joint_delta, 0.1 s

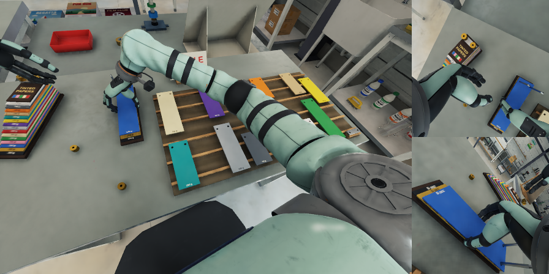R joints 77 25 -44 73 105 -87 -7, 571 35 26, 1 -1 -100, 9 100 -1, 54, tips 15 3 105, 18 69 105, 3 70 106. L joints 130 51 -128 69 -58 77 -111, 622 161 148, -18 -70 -69, -33 -62 72, 30, tips 13 -18 104, 20 -60 106, 5 -61 105. Torso joints 176. Base. Head -26 49. Camera 172 -33 425, 42 -29 -86, -42 -90 9

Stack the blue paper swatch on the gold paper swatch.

R500500500500500500500501t500499500i500501500m500501500 L500500500500500500500501t500501500i500500500m500500500 B500500500
